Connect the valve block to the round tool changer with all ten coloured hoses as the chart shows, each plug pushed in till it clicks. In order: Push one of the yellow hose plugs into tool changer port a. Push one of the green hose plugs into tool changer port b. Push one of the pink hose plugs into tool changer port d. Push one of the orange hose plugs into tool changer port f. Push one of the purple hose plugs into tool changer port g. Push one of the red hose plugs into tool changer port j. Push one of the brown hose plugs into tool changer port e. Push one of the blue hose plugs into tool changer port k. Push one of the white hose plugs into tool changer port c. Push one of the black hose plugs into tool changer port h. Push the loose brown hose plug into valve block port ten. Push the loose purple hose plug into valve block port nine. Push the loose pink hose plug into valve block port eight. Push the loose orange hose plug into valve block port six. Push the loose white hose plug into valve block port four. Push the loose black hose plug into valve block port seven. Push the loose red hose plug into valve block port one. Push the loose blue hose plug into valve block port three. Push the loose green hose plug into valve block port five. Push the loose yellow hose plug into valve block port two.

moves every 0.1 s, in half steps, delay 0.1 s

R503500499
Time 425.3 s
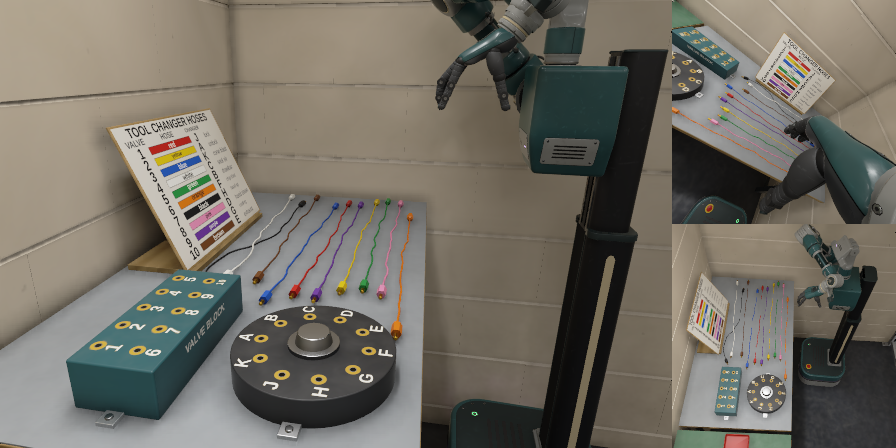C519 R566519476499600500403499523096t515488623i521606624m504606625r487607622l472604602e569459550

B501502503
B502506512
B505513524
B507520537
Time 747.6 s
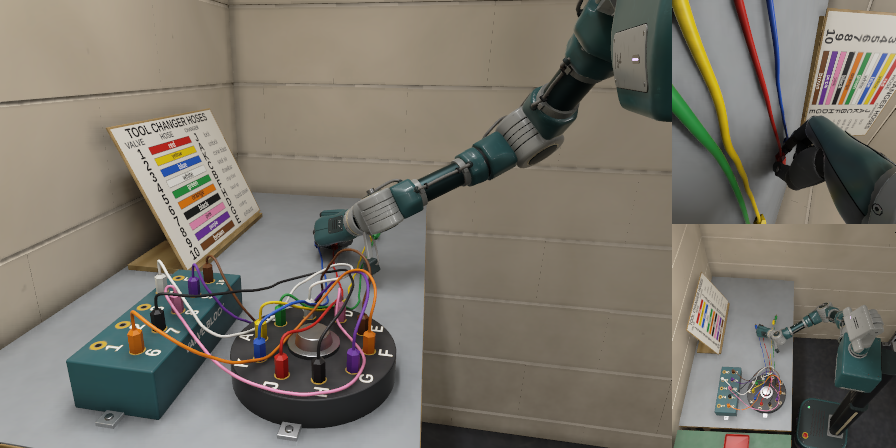C519 R500600498510557582400506508001t516536623i516560626m506544569r490540561l479540555e593534471

R498446483498500499500
R491414475493502501500t501518493i503479491m500500497r500501497l500501498
R490398465485504503500t500510497i502486495m500500497l500501498e500462530
R486394458478506502500t500513496i503483494m500500497l500501498
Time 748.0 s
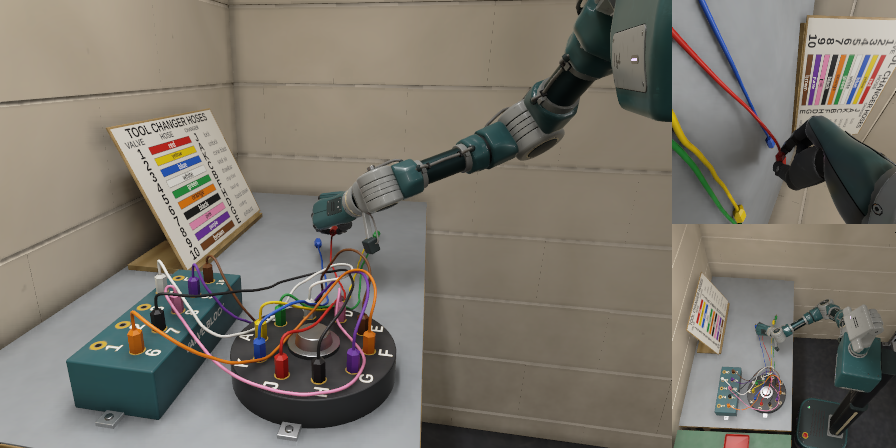C519 R499587494510561579401506508001t516536623i515560626m506544566r491541558l479540553e595531474

R484398450477506501500t501517494i503482493m500501498r499501499
R479400443476506503500t502521492i504479492l500501499
R476404439476506503500t502524490i504477490m500501499r499501499
R474412431476506503500t503526489i504475489r500502499
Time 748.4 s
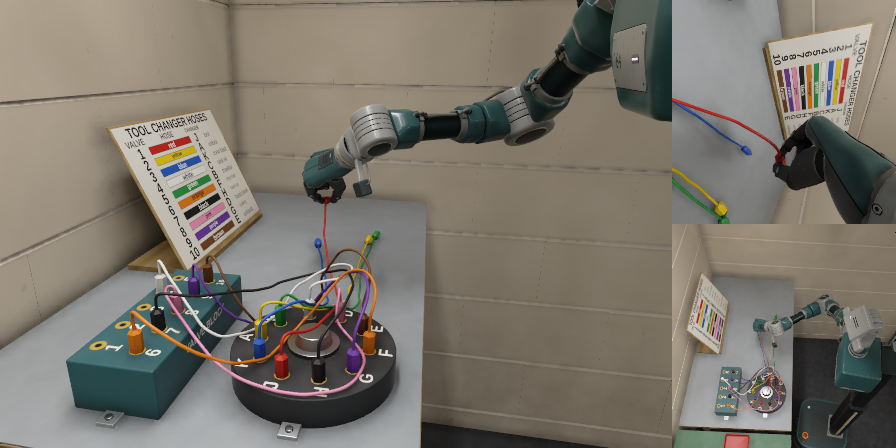C519 R494563481512575565401505512002t515535624i520559626m506545563r490542556l478542551e590524478

R472418426475506505500t503527488i501473487
R469422424475506505500t505526488
R468428421475506505500t505524491i503477490e434500480
R466434416475506505500t505521492i503479491
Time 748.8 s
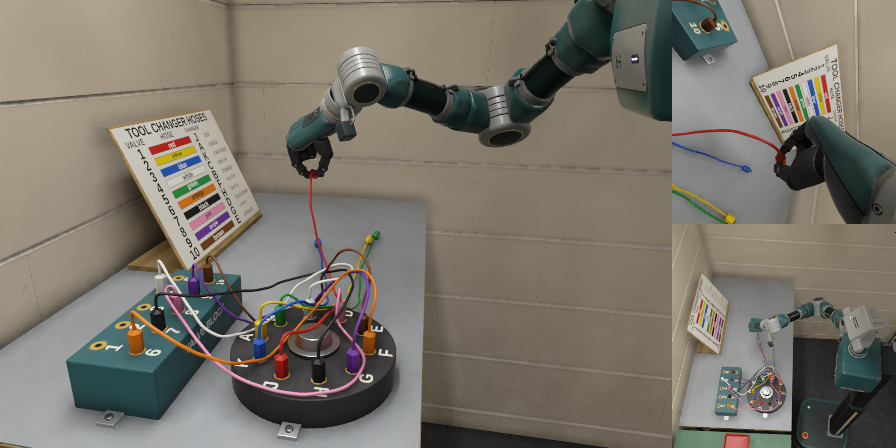C519 R488549466511586551401504514002t514535624i517559626m507545563r490543556l478542551e581525475

R464438415477506505500t504512496i500487495l500500499
R462446411477506504500
R461452408477506505500
R459456407475504505500i500488496
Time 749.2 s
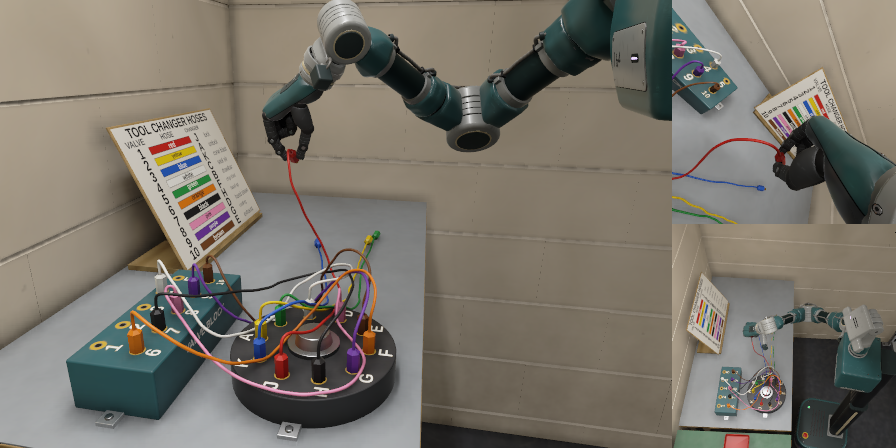C519 R479536444509594531402503518002t517535624i516559626m507545563r490543556l478542550e560526465

R458462406474504506500
R456470405476506507500
R456476405476506507500
R452482404474506506500
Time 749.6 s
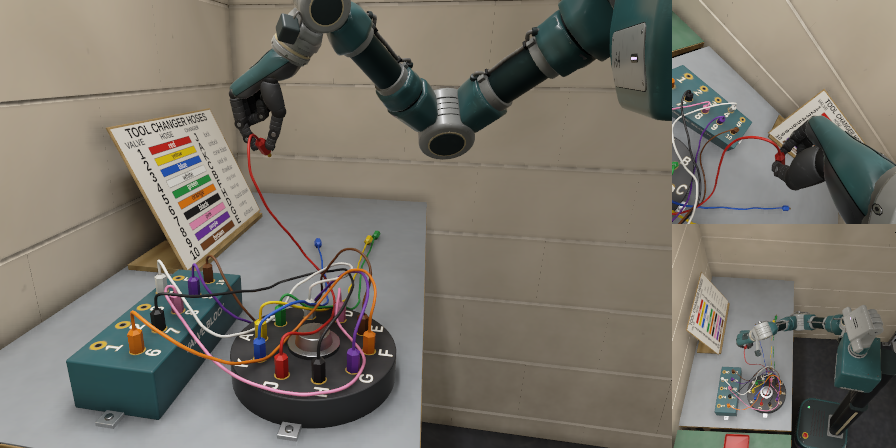C519 R469529424506599512402503521002t518535624i516560626m507545563r490543556l478542550e546527452

R452490404473506508500e457498445
R450500404474506511500e465486465
R449508406472506510500t501513496i502486495e468476483
R449518409470506509500t501516495i502483494e474476486
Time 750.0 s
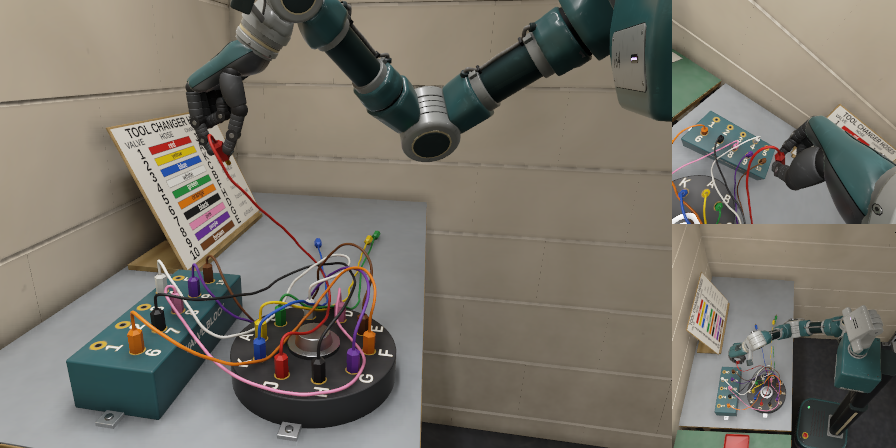C519 R458528405501600495403502525002t518535624i516560626m507545563r490543556l478542550e539526444

R448528412470506509500t501519493i503481493e481496472
R445540418471506512500t501522491i504478491e491518454
R444554424470508513500t502524490i505476490e501532448
R447566435468508512500t502526488i504473487
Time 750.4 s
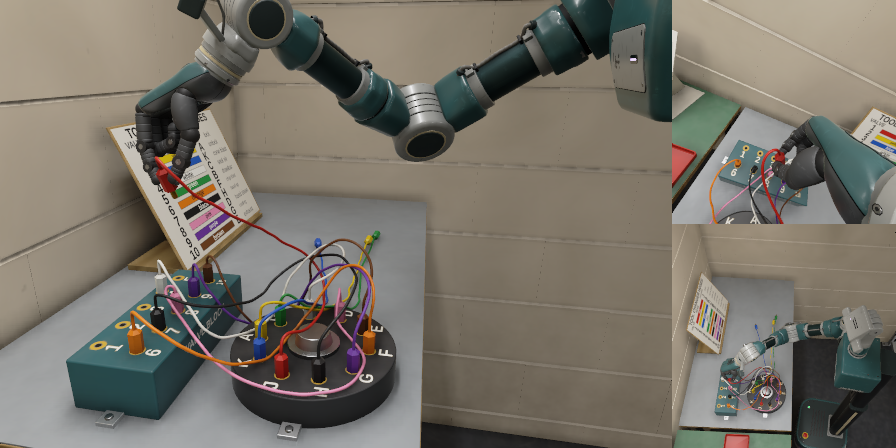C519 R444537384492595471405501530002t517535624i515559626m507545562r490543556l478542550e535526434

R448576445468508512500
R451588460470508513500
R454596472472508514500
R458602486480506512500e513522473
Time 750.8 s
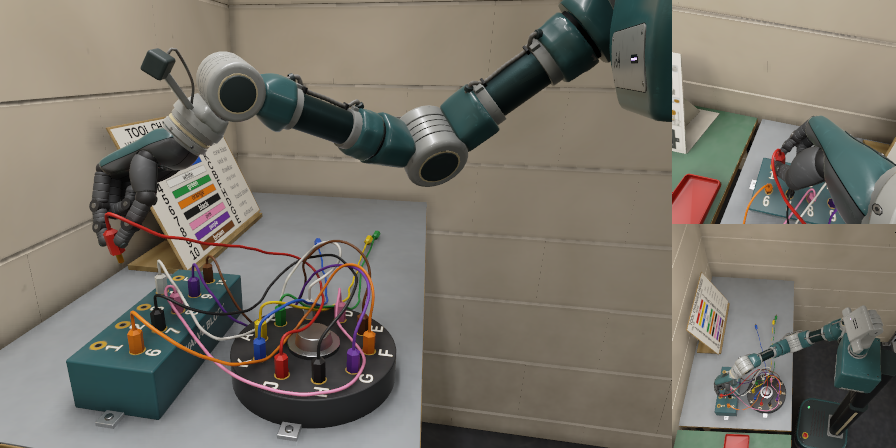C519 R432555373483585451406501534001t517536623i516559626m507545562r490543556l478542550e538534425

R464600494487504507500t501526489i505471486e497500489
R474582502e488486500
R483558507e486484501
R492530507e491490500
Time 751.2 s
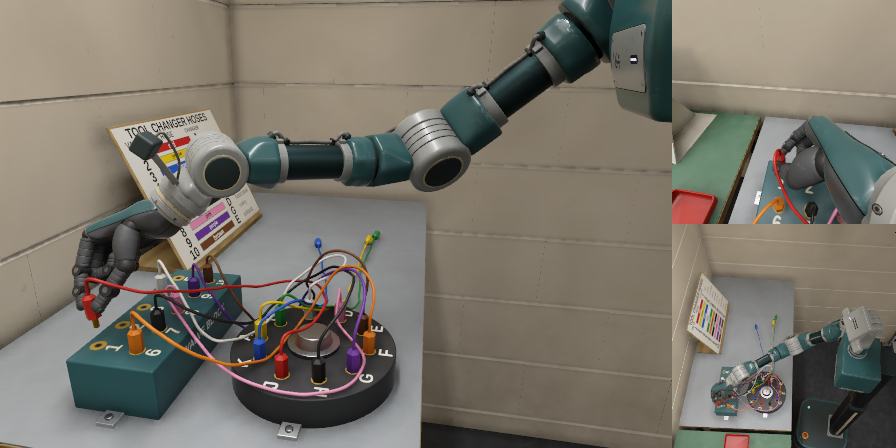C519 R426571373480582446407500536001t516536624i516559626m507545562r490543556l478542550e537533423

R501510503t502523491i505474489e497496501
Rt500515495i503482494
R503500499t500512496i502486495
hold
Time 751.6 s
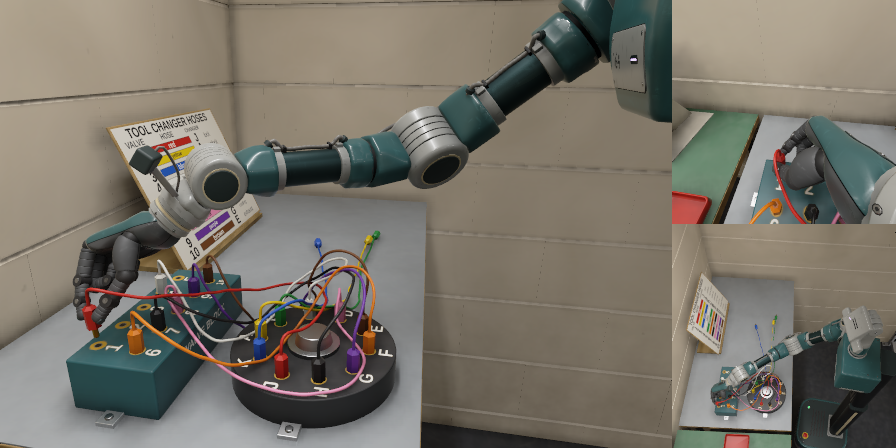C519 R425574373479582446407500536003t516534624i516559626m507545562r490543556l478542550e536532424

hold
hold
R503506499498500504500
R504514500
